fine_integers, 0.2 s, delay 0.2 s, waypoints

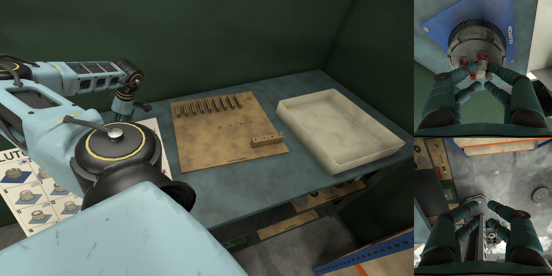R 434 -259 274, 0 0 -100, -30 -95 0, 15, tips 19 -16 131, 19 15 131, -19 16 131, -19 -16 131. L 94 687 124, -33 20 -92, -57 -82 3, 16, tips 19 16 130, 19 -16 130, -19 -10 128, -19 10 128. Base. Head 58 49. Camera 92 68 639, 34 56 -75, 85 -52 0
43383,-25851,27365,31037,-4709,47,1474,1860,-1557,13064,1857,1538,13099,-1857,1576,13071,-1857,-1564,13070,9444,68723,12399,-28490,9076,5865,1649,1853,1649,13042,1857,-1620,13024,-1857,-993,12790,-1857,1004,12803,0,0,0,10204,8497

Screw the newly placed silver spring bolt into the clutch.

43408,-25897,27343,31044,-4709,49,1474,1861,-1559,13042,1857,1524,13093,-1857,1577,13073,-1857,-1533,13026,9301,68375,12434,-29703,5994,6069,1968,1853,1743,13091,1857,-1818,13076,-1857,-1760,13120,-1857,1724,13087,5,1,-13,10186,8496
